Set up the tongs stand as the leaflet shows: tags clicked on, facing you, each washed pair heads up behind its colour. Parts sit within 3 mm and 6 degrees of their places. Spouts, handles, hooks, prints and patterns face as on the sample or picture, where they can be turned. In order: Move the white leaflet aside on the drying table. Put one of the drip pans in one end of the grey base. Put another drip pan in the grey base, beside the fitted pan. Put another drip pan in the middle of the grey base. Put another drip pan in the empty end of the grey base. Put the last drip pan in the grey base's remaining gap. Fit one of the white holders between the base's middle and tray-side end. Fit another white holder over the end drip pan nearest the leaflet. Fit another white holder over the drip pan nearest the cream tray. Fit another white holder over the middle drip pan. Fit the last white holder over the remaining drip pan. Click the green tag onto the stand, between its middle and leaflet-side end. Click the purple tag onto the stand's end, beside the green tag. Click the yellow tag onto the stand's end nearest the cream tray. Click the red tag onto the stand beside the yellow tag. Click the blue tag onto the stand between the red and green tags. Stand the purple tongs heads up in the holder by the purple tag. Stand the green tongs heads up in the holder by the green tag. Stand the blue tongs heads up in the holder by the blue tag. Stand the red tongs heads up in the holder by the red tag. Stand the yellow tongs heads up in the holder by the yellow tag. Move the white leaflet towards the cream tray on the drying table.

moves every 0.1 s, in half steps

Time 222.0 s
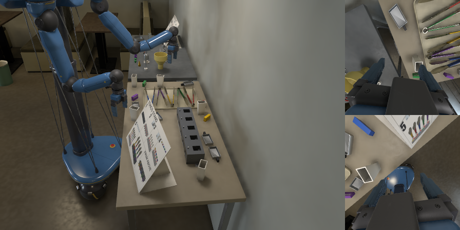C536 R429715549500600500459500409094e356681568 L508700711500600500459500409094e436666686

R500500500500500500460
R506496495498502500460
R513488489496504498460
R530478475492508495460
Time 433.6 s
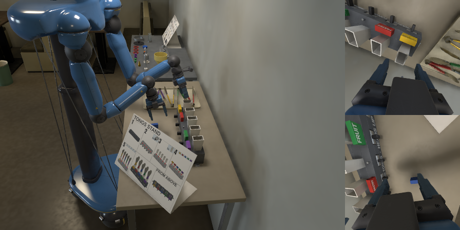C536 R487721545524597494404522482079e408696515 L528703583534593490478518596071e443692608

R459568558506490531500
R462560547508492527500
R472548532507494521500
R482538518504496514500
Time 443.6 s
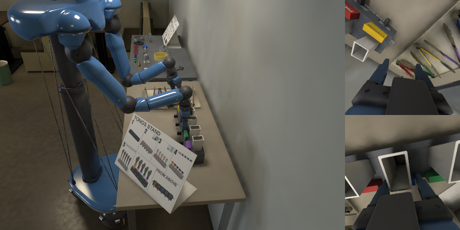C536 R524729535500600500510500401071e447682520 L516713608525596510440507580071e432695614

L468520552511466505500
R500498500 L468520550511466505500
L468520546510466503500
L469520544510466503500
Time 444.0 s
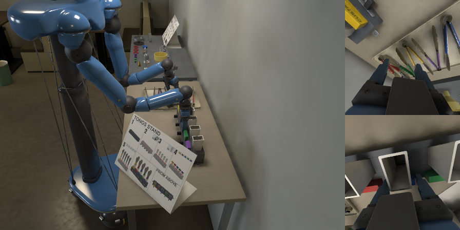C536 R524728535500600500510500401071e447682520 L509718619518596523421500561071e427696615

L469520542512466502500
R500490500 L469520542512466500500
R498478500 L469518540512468498500
R489462505501500496500 L469518540514468498500
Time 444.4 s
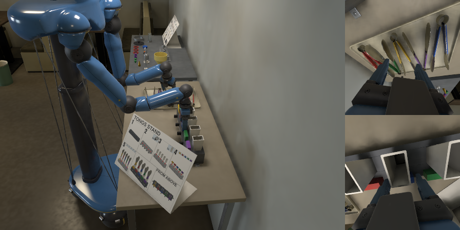C536 R524725535501600500510500401071e447682520 L502722628511593536408496539071e422696616

R473458511501500490500 L469518538516468498500
R451486524500500486500 L466518537516468498500
R432522535500500488500 L466518537516468496500
R430552537502500498500 L467520539515468494500
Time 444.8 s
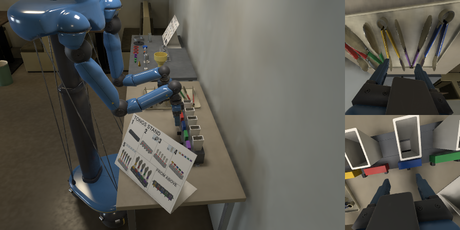C536 R512725541509600501510500401071e435688520 L494727637503588548401495514071e417697616

R442568534501500508500 L469520538515470494500
R455566528500500512500 L470520534515472494500
R465552523499500510500 L474522530515476494500
R476534517499500508500 L481522523512482496500
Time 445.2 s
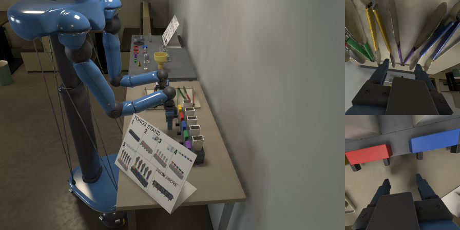C536 R503738547502600500510500401071e428691520 L488732644496582557400499494071e412697617

R485520510 L486522514506488499500
R493508505500500502500 L493516507
L498512502
hold
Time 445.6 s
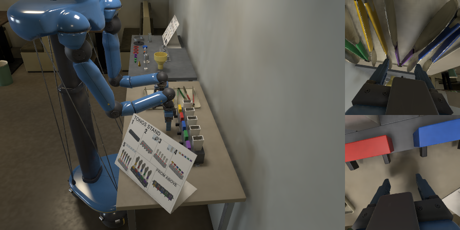C536 R501740548500600500510500401071e427692521 L487735646494581559401499490071e411697617

hold
hold
L500506498502500498500
L500514498
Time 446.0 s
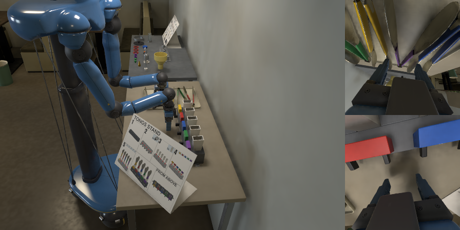C536 R502740548500600500510500401071e427692521 L487736646494580559401500490071e411697617

L500526500
L500534500
L500534500
L500528500
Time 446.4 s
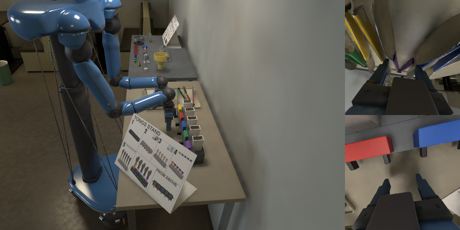C536 R502740548500600500510500401071e427692521 L487743646494580559401500490071e411697617

L500518500
L500510500
hold
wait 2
L500500500500502500460
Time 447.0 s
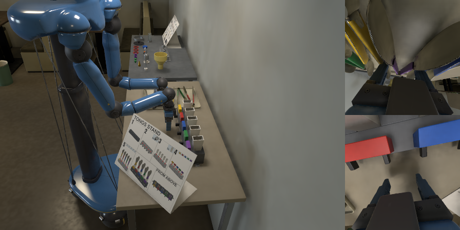C536 R502740548500600500510500401071e427692521 L487745646494580559401500490071e411697617

L500500500500502500460
L498500500500500500460
hold
L500500500500500500460
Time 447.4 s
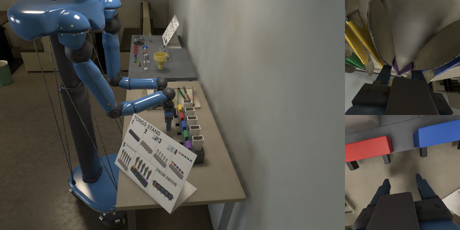C536 R502740548500600500510500401071e427692521 L487745646495580559400501491046e410697617

L500500500500500500490
L500500500500500500490
L500498500500500500490
L500498500500500500490
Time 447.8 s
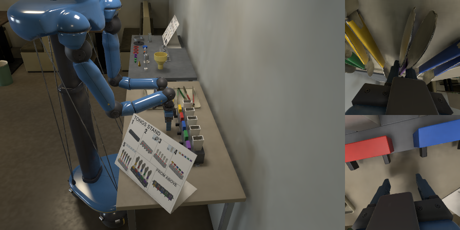C536 R502740548500600500510500401071e427692521 L487745646495580559400500491021e410697617

L500500500500500500490
L500500500500500500490
L500498498500500500492
L500498500500500500492
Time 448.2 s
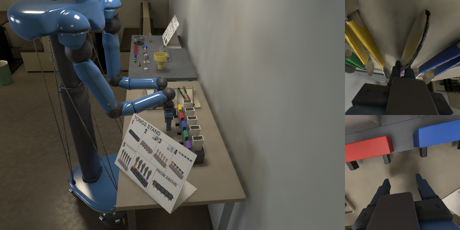C536 R502740548500600500510500401071e427692521 L487745645495580559400500491015e410697617

L500500500500500500493
R504494499 L500494500
R512482498500500498500 L498484500
R526464495497500494500 L500472488498500496500
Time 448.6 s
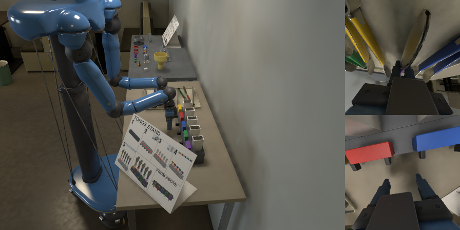C536 R504737548501600500510500401071e428691521 L487743645495581559400501491014e410697617

R541444489495500491500 L506460467491502491500
R554426483494500487500 L509452442482504486500
R564418478494500485500 L512448422475504481500
R567416471492500485500 L515448409473504479500
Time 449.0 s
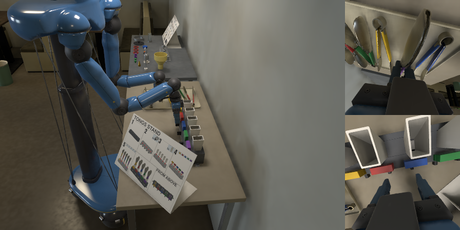C536 R516721544511599495510494401071e436688523 L489732631507588547401512492014e408697618

R567416469492500487500 L516448403471504480500
R566420463492500487500 L516448401469504482500
R567424457492500487500 L516448401469504482500
R566428451495498489500 L516448401469504482500
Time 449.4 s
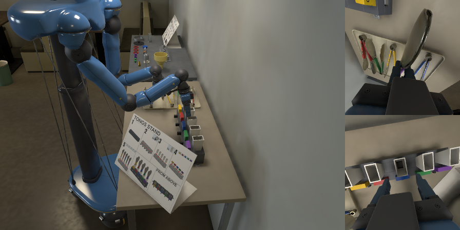C536 R531703535521597490509488401071e447681523 L493721610522594526403525492014e410697618

R565430441495498491500 L517448399470504484500
R562438434495498493500 L517448399470504486500
R559446426495500493500 L519448399470504488500
R552456417497500494500 L519448399470502488500
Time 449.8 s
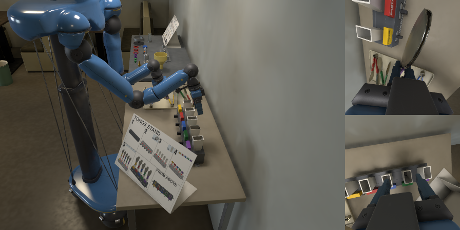C536 R545690520527596487509484402071e459674519 L496709587532595504406532488014e416697616

R545466408498498498500 L519448399470502490500
R536480403500498502500 L521450398471504492500
R527490398503500506500 L525450398471504492500
R517502395503500508500 L525450400471504494500
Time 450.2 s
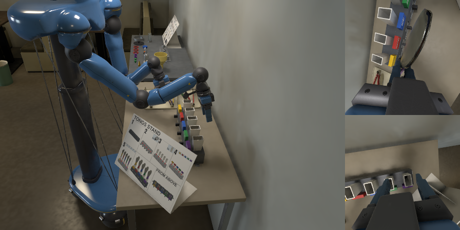C536 R552686497524596488511485402071e466667509 L501698565538591483408535483014e426696610

R507512396503500510500 L527450400471506496500
R499520397506500513500 L529452399471506498500
R491524398508502515500 L532454401472506500500
R483530399508502515500 L534456403474506501500
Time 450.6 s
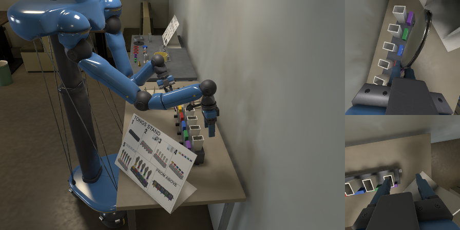C536 R551691474513599493511492401071e470661496 L508688543538585463408532480014e436693601

R480534404508502515500 L538458402474506503500
R477534416508502515500 L542460402474506505500
R477528432506502513500 L544462404475508507500
R482520452503502510500 L549466407475508509500
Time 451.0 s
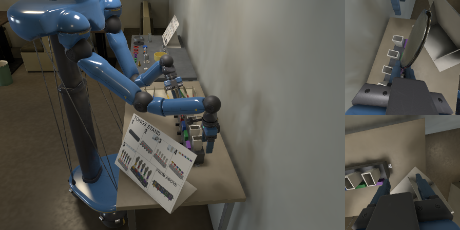C536 R547698457502600499511499401071e471655485 L517680522531578446405524480014e448686591

R488512471503502506500 L553470411475508509500
R492506487501500504500 L557474412475510511500
R496502497500500502500 L562478415478512515500
L563484421480512515500
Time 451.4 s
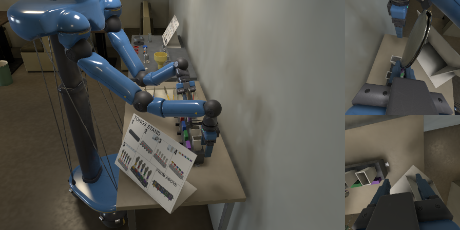C536 R545700454500600500510500401071e472653482 L530675502518570431402510485014e461676583

L564492431482510514500
R500498500 L554500447486508514500
L540508465491506509500
L524514483495504505500
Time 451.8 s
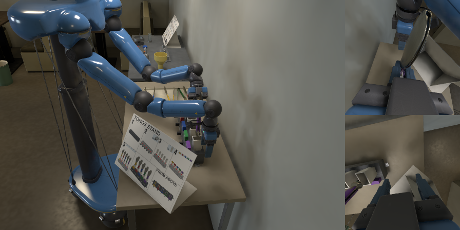C536 R545700454500600500510500401071e472653482 L540676491507565425400500491014e472665578

L510514497
L502508502
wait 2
L500500500
hold
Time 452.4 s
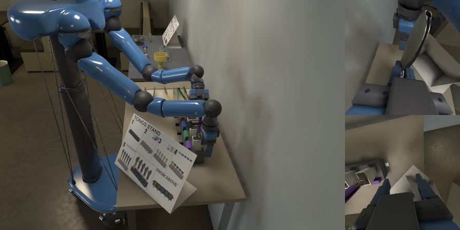C536 R545700454500600500510500401071e472653482 L540678491507565424400500491014e473664578

L500502502
L502506504
L502514504
L502522502500498500500
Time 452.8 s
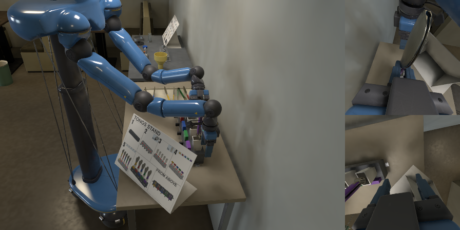C536 R545700454500600500510500401071e472653482 L541680492507565424400500491014e473664578

L502532500
L500542500500500502500
L498550500
L500554502498500502500
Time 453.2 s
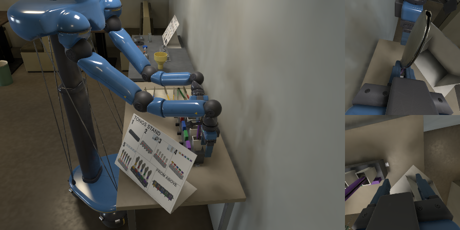C536 R545700454500600500510500401071e472653482 L541689492507565424400499490014e472666579

L500554502
L500550502
L500542500500500502500
L500532500
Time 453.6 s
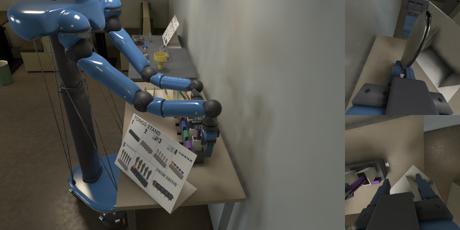C536 R545700454500600500510500401071e472653482 L541700492506564424400497490014e471667580

L500522500
L500516500
L500512500
L498510502
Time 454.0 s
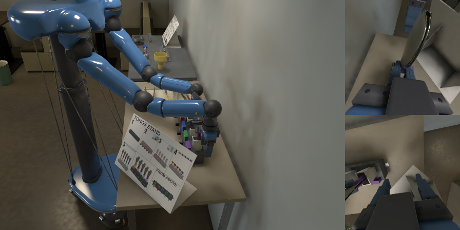C536 R545700454500600500510500401071e472653482 L542704492506564424401497490014e471666580

L498510502
hold
hold
L500510500502500502540
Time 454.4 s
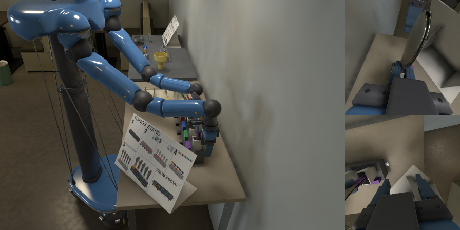C536 R545700454500600500510500401071e472653482 L542704492506564423401497490014e471667580

L498510500502500502540
L498510500502500500540
L498508500502500500540
L500504500500500500540
